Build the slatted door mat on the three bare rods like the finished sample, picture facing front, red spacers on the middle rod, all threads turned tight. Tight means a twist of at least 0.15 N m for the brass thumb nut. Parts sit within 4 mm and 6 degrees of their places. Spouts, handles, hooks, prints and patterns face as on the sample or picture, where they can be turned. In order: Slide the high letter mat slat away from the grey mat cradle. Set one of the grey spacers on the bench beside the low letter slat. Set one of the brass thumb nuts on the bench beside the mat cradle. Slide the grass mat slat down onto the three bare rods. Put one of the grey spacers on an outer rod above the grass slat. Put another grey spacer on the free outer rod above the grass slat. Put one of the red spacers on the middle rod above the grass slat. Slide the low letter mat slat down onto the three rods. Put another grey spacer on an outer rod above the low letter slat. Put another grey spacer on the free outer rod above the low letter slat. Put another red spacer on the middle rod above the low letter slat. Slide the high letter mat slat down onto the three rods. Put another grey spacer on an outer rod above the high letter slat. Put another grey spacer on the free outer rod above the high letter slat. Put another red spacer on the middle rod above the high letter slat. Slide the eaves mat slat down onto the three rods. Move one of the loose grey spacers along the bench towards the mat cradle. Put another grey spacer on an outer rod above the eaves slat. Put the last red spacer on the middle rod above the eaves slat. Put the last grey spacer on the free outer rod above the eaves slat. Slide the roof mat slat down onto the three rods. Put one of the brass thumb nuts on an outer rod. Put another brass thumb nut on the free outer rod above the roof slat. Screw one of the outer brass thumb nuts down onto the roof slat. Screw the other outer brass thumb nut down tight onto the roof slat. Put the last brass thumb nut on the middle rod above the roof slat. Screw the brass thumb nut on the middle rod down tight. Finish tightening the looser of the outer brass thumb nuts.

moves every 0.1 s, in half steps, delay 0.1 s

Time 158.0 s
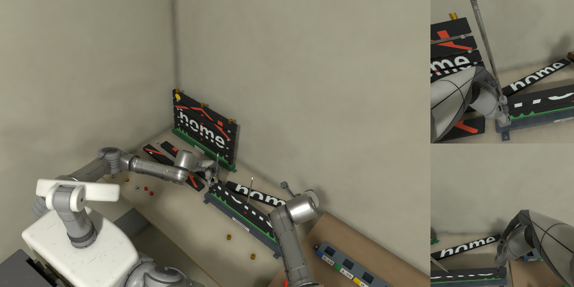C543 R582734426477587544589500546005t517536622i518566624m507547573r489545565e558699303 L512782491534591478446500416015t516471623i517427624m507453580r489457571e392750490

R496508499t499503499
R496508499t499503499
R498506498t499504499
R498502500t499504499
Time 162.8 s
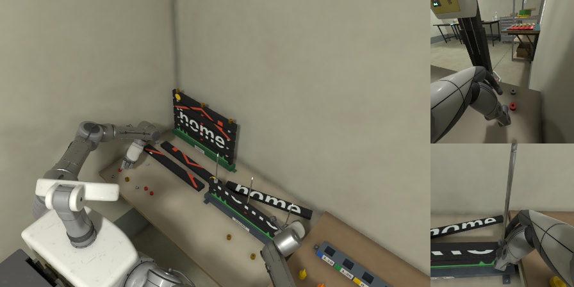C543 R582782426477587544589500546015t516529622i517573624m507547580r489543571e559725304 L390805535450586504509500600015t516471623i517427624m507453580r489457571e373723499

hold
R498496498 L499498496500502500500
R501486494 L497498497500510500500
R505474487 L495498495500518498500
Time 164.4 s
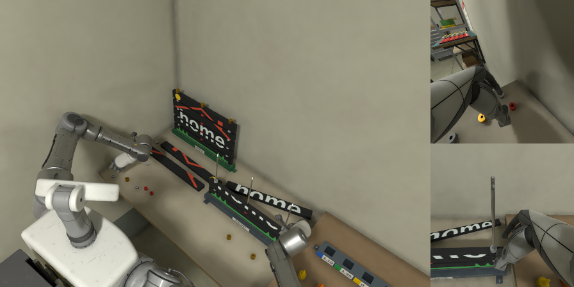C543 R584772421477587544589500546015t516529622i517573624m507547580r489543571e558715300 L387804532477591534582500557015t516471623i517427624m507453580r489457571e357711499

hold
L498498498500502500500
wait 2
Rt500499501i500501501m500500501
Rt498493506i499510507m499501512r500499506
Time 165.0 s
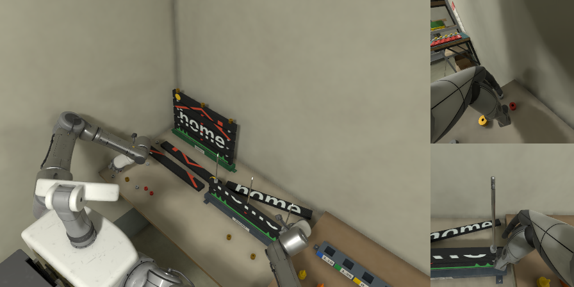C543 R584772422477587544589500546015t516529623i517573624m507547580r489543571e558715300 L387804531478591535584500554015t516471623i517427624m507453580r489457571e356710498

Rt496480512i502524512m498510533r499502528
Rt494468510i506533509m497539549r498523552
Rt495471504i507526503m498560541r497562552
Rt497482499i506511500m502554520r500561531
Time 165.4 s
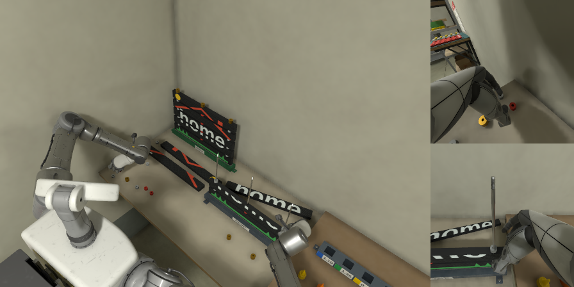C543 R584772422477587544589500546080t510499635i522608636m504582632r487566625e558715300 L387804531478591535584500554015t516471623i517427624m507453580r489457571e356710499

Rt499491498i503505499m503528503r502545507
Rm502511499r502519498
hold
L498504500
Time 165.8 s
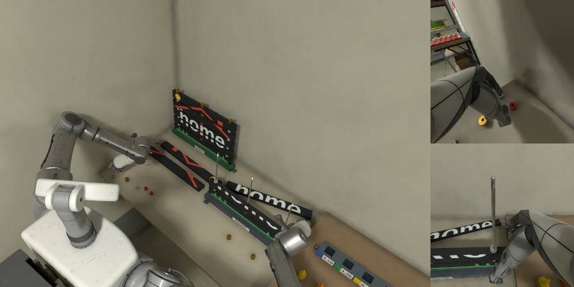C543 R584772422477587544589500546104t509490633i525612635m507612635r489612632e558715300 L387804531478591535584500554015t516471623i517427624m507453580r489457571e356710499

L495512505
L492522508e511512502
L490532510e513516501
L491536512
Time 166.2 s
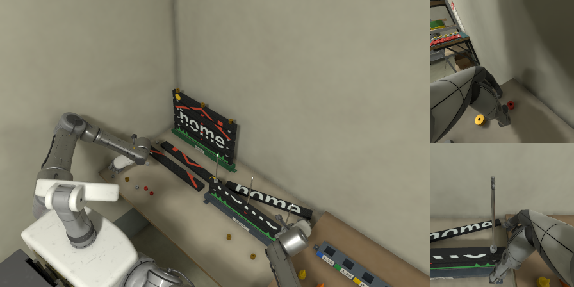C543 R584772422477587544589500546104t509490633i525612635m507613635r489613631e558715300 L385810533478591534584500554015t516471623i517427624m507453580r489457571e357713499

L489536513
L490530510
L492522508
L495514505t501496500i501504500
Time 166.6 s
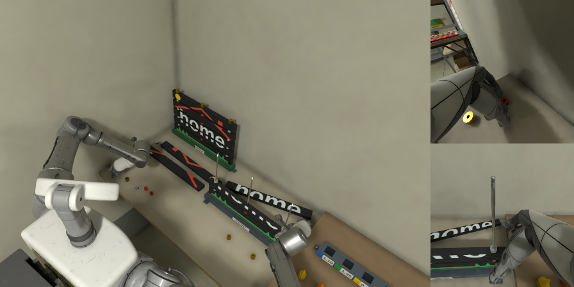C543 R584772422477587544589500546104t509490633i525612635m507613635r489613631e558715300 L384815536478591534584500554015t516471623i517427624m507453580r489457571e358717499

L497508503t501494500i501506500
hold
L498502498t501495500i500505500
Lt501495500i500505500
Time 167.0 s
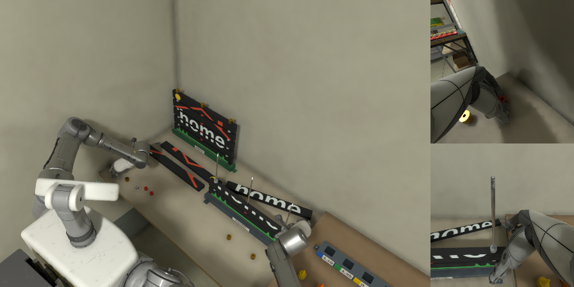C543 R584772421477587544589500546104t509490633i525612635m507613635r489613631e558715300 L384816536478591535584500554006t517465623i518433624m507453580r489457571e359718499

Lt500499499i500502499
Lt500496498i500504498m500500499r500500499
Lt500495498i501505497m500500496r500500497
Lt500495499
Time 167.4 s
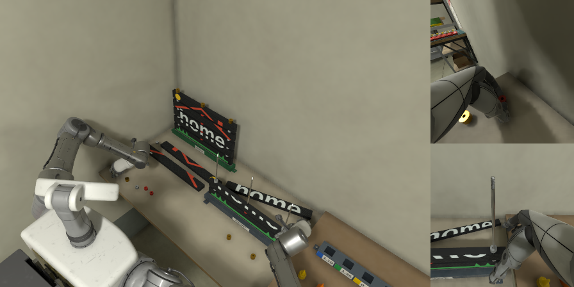C543 R584772422477587544589500546104t509490633i525612635m507613635r489613631e558715300 L384817536478591534584500554005t517464622i518434623m507453577r489457569e359718499

Lt500495499i501504499m500500497r500500497
Lt500497500i500503500m500500497r500500497
Lt500498500i500502500m500500497
Lm500499498r500499498
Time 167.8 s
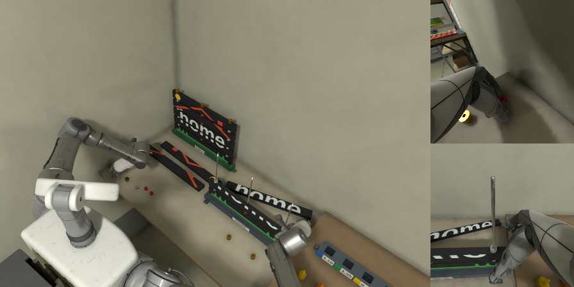C543 R584772421477587544589500546104t509490633i525612635m507613635r489613631e558715300 L384816536478591535584500554005t517464622i518434624m507453573r489457566e359718499

L498502498t500497499
Lt500496499i501503499m500500499r500499499e493520497
Lt500496499m500500499r500499499e485534495
L498498498t500495499i501505499m500500498r500499498
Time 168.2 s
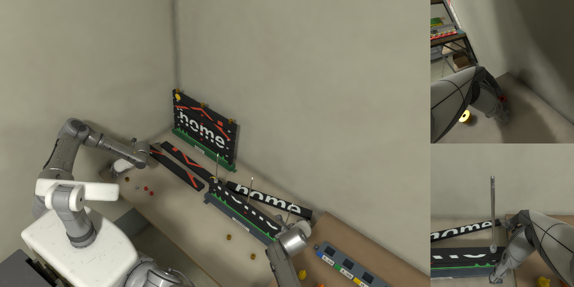C543 R584772421477587544589500546104t509490633i525612635m507613635r489613631e558715300 L384816536478591534584500554005t517464622i519434623m507453572r489455565e357721498

L498488500t500495499r500499498
L503474497500496500500t500496499i500504499m500500498
L514460489502488500500t500497499i500503498m500500499
L527452482504480501500t500497499m500500501r500501501
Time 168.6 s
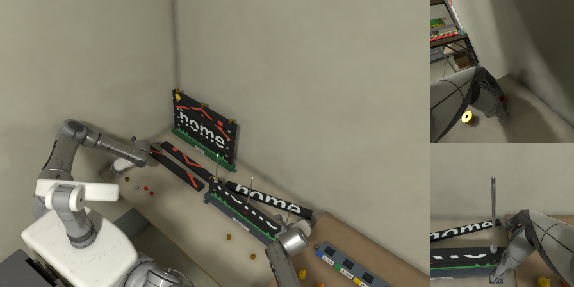C543 R584772422477587544589500546104t509490633i525612635m507613635r489613631e558715300 L385812535477591534582500557005t517464622i518434624m507452570r489454563e356719498

L543452472504468501500t500497499m500500502r500501502
L557454464506460501500t500497499m500500502e549478507
L564454459506454501500t500497499e557472507
L566454458508452500500t500496499i501504499e553484506
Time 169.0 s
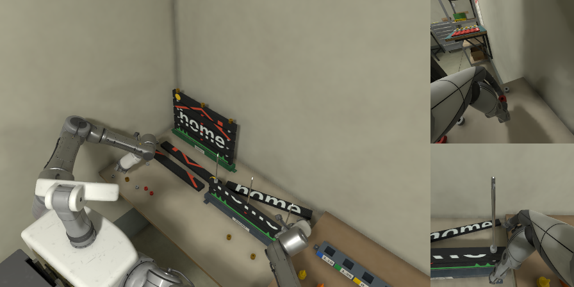C543 R584772422477587544589500546104t509490633i525612635m507613635r489613631e558715300 L395802528468589531565497576005t517464622i518434623m507452572r489455565e363714500

L566456456506452501500t500496499r500500499e542496503
L564454459506452501500t500495499i501505498m500500499e537496502
L564452459506450501500t500495499m500500498r500499498
L564456459506450501500t500495499
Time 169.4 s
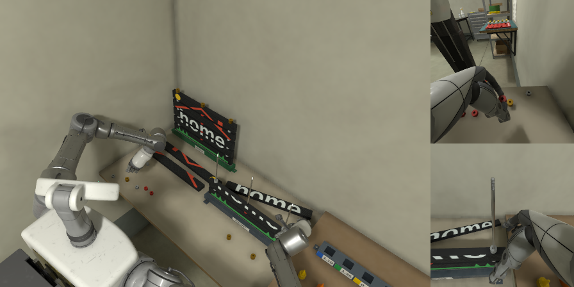C543 R584772421477587544589500546104t509490633i525612635m507613635r489613631e558715300 L409793519458588523535492593005t517464622i519434624m507452571r489455563e370712500

L564454459508452498500t500495498
L564454459507452496500
L562456459505452497500
L560454459505450495500e514478499
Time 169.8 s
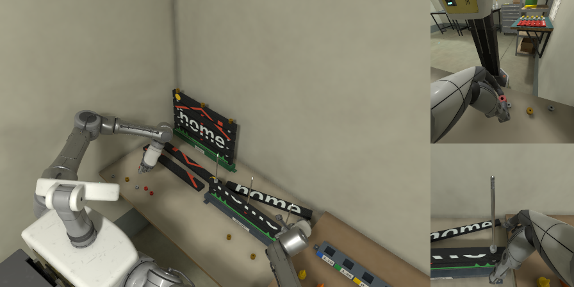C543 R584772421477587544589500546104t509490633i525612635m507613635r489613631e558715300 L423783510452587513502487599004t517464622i519434624m507452570r489454563e375708500

L560454459506450492500e510470500
L560454459506452492500
L560454459506452492500
L560454459505450493500
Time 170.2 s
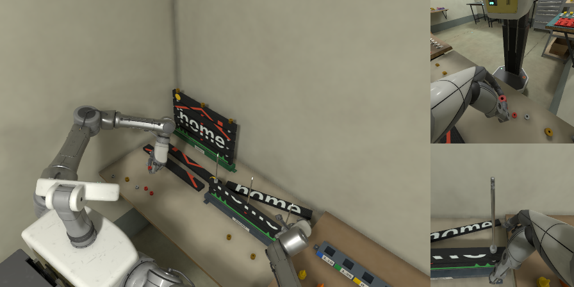C543 R584772421477587544589500546104t509490633i525612635m507613635r489613631e558715300 L436774502454589501468482593004t517464622i519434624m507452570r489454563e375702500

L560454459505450493500
L561454461506452492500e497472497
L561454461506452490500e499466496
L563456463506452490500
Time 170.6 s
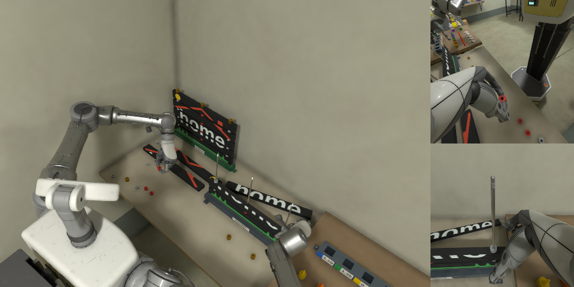C543 R584772422477587544589500546104t509490633i525612635m507613635r489613631e558715300 L449765493459591490438480576004t517464622i519434624m507452570r489454563e374696499

L564462467504450491500
L567466470502450491500
L570470474502452489500e509478496
L572472475502452489500e515474494
